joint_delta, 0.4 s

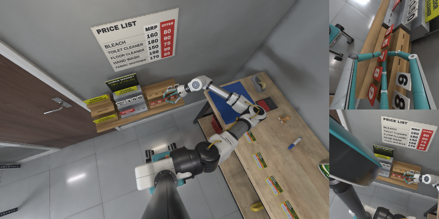R joints 64 71 -70 108 -70 55 -155, 499 -141 65, 18 65 -74, 98 -7 18, 21, tips 0 -17 199, 15 9 199, -15 9 199. Torso joints 354. Base. Camera 62 -24 954, 36 -9 -93, -24 -97 0

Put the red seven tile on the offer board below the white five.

R500500500501499499501489t500506500i495497500m505498500 B500500500
